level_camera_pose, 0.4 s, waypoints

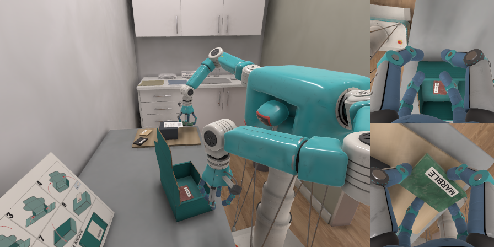R 5 514 1198, -1 100 0, 98 1 -18, 73, tips 0 -43 123, 34 0 122, 0 44 123, -26 0 121. L 84 436 444, 0 100 -1, -40 0 -92, 36, tips 0 25 123, 24 0 123, 0 -25 123, -25 0 123. Base. Camera 1374, -1 40 92, 100 1 0
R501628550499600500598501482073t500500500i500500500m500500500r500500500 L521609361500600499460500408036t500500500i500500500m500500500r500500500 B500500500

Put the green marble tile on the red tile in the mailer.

R502615550499600500598501482058t500518496i485500496m497471493r520500491
